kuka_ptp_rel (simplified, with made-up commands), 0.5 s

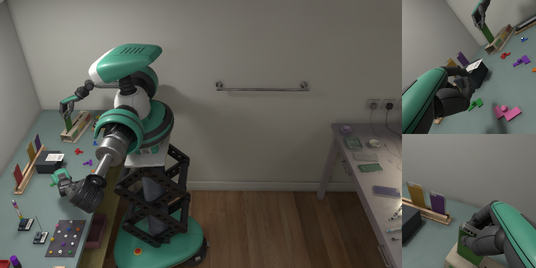R joints -1 56 3 115 71 -47 19, 492 -267 152, 12 50 -86, 99 5 16, 0, tips 16 42 124, 22 55 126, 4 52 125, -12 48 122, -27 51 109. L joints 61 83 -100 126 48 9 7, 369 144 74, 29 -41 -87, -50 71 -50, 0, tips 33 -78 94, 29 -110 121, 5 -40 64, -10 -37 58, -22 -37 54. Torso joints 255. Base. Camera -348 1343 1322, 4 -79 -61, -100 -5 0

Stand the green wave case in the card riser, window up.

R: PTP_REL {A1 -0.14, A2 -1.32, A3 -1.75, A4 -1.78, A5 -0.62, A6 1.74, A7 -1.95}
